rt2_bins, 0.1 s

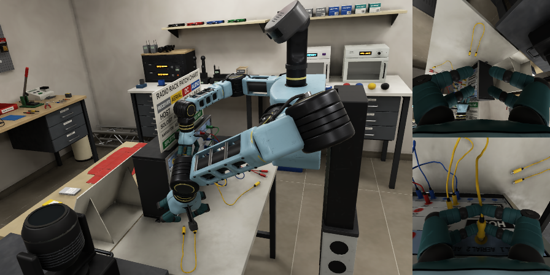R 474 -40 1036, 2 0 -100, -4 100 0, 0, tips 19 -6 107, 19 6 107, -19 12 108, -19 -12 108. L 315 364 1085, 34 -43 -84, 79 61 1, 21, tips 19 18 109, 19 -19 109, -19 -19 109, -19 19 109. Base. Camera -38 997 1607, 35 -85 -38, -93 -35 -8

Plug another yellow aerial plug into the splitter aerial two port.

0 130 128 128 128 128 128 255 128 128 128 128 128 128 128 128 128 128 128 128 128 128 128 128 128 128 208 128 128 128 128 128 128 128 128 128 128 128 128 128 128 128
